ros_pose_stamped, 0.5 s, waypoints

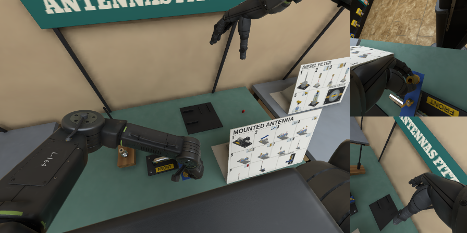R 440 -243 518, 0 1 -100, 91 42 0, 81, tips 13 -10 103, 18 89 104, 3 90 105, -11 90 102, -24 88 86. L 239 -100 119, 24 34 -91, 52 75 42, 17, tips 12 -23 104, 20 -53 105, 5 -53 104, -9 -36 47, -18 -35 43. Base. Head -14 55. Camera 125 -21 709, 56 -14 -82, -24 -97 0
right_pose: {position: {x: 0.4403, y: -0.2433, z: 0.5182}, orientation: {x: -0.537, y: -0.844, z: -0.002, w: 0.003}}
right_gripper: {position: 0.0806}
right_thumb: {thumb_x: 0.0126, thumb_y: -0.0104, thumb_z: 0.1033}
right_index: {index_x: 0.0177, index_y: 0.0890, index_z: 0.1043}
right_middle: {middle_x: 0.0033, middle_y: 0.0896, middle_z: 0.1053}
right_ring: {ring_x: -0.0105, ring_y: 0.0899, ring_z: 0.1022}
right_little: {little_x: -0.0237, little_y: 0.0879, little_z: 0.0858}
left_pose: {position: {x: 0.2388, y: -0.0997, z: 0.1185}, orientation: {x: 0.292, y: 0.933, z: 0.202, w: 0.067}}
left_gripper: {position: 0.0166}
left_thumb: {thumb_x: 0.0124, thumb_y: -0.0234, thumb_z: 0.1041}
left_index: {index_x: 0.0196, index_y: -0.0525, index_z: 0.1048}
left_middle: {middle_x: 0.0050, middle_y: -0.0526, middle_z: 0.1044}
left_ring: {ring_x: -0.0089, ring_y: -0.0360, ring_z: 0.0469}
left_little: {little_x: -0.0182, little_y: -0.0347, little_z: 0.0426}
base: {forward: 0.0000, left: 0.0000, turn_left: 0.000}
head: {pan: -0.243, tilt: 0.958}

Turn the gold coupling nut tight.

right_pose: {position: {x: 0.4400, y: -0.2429, z: 0.5184}, orientation: {x: -0.537, y: -0.844, z: -0.002, w: 0.003}}
right_thumb: {thumb_x: 0.0125, thumb_y: -0.0103, thumb_z: 0.1033}
left_pose: {position: {x: 0.2366, y: -0.0954, z: 0.1179}, orientation: {x: 0.796, y: 0.565, z: 0.127, w: 0.177}}
left_gripper: {position: 0.0019}
left_thumb: {thumb_x: 0.0154, thumb_y: -0.0519, thumb_z: 0.0922}
left_index: {index_x: 0.0173, index_y: -0.0394, index_z: 0.0996}
left_middle: {middle_x: 0.0047, middle_y: -0.0386, middle_z: 0.0983}
left_ring: {ring_x: -0.0091, ring_y: -0.0362, ring_z: 0.0466}
left_little: {little_x: -0.0179, little_y: -0.0347, little_z: 0.0426}
base: {forward: -0.0001, left: 0.0001, turn_left: 0.000}
